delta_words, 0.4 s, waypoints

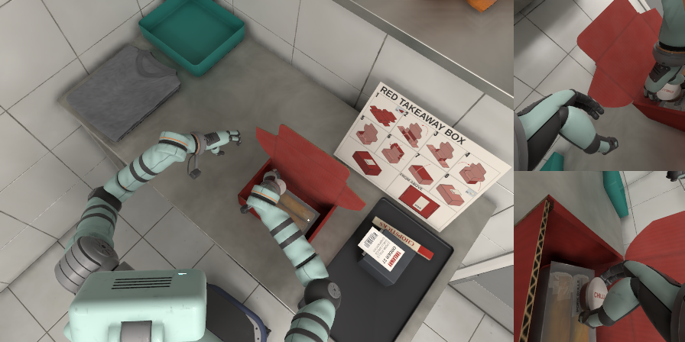R 76 1136 433, 38 93 2, -5 0 100, 50, tips 13 7 104, 18 69 105, 4 70 105. L -71 1005 511, 29 94 17, -81 34 -48, 43, tips 12 -11 104, 18 -67 105, 4 -67 105. Base. Camera 1185, 1 92 40, 100 -1 0

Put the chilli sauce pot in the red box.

R right 0 open 19t500492500i500512500m500510500 L right 0t500500500i500500500m500500500 B500500500
